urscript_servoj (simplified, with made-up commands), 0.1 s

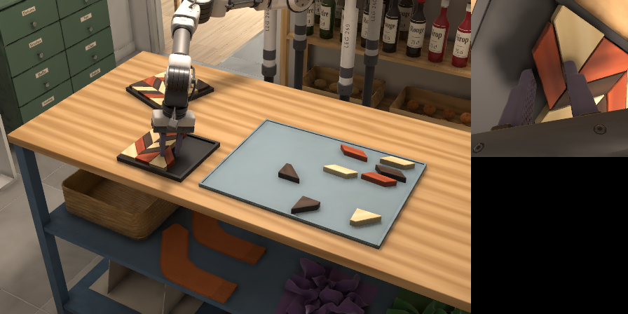R joints 35 97 -105 67 -88 76 -12, 906 -53 36, 13 -13 -98, 70 -70 18, 31. Torso joints 626. Base. Camera 2058 855 1009, -71 -43 -56, -50 86 -2
servoj([0.6035, 1.6879, -1.8364, 1.1728, -1.5358, 1.3318, -0.2140])
rq_move(183)
set_torso([0.626])
set_base([0.000, 0.000, 0.0000])

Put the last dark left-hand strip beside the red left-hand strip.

servoj([0.6041, 1.7073, -1.8245, 1.1797, -1.5232, 1.3493, -0.2120])
set_base([0.000, 0.000, 0.0001])
